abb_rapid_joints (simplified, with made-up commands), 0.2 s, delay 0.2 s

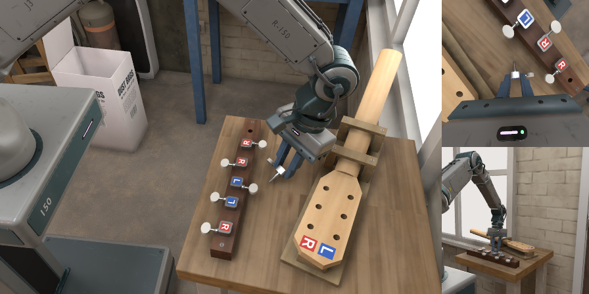R joints -15 52 -8 84 4 59 141, 594 91 28, -23 -8 -97, -70 70 11, 21. Torso joints 572. Camera 541 -380 588, -11 67 -73, 99 13 -3
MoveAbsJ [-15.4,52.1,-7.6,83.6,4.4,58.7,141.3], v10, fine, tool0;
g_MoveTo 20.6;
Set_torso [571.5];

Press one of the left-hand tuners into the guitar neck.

MoveAbsJ [-15.5,46.5,-6.0,84.0,-1.1,62.6,131.2], v200, fine, tool0;
g_MoveTo 0.0;
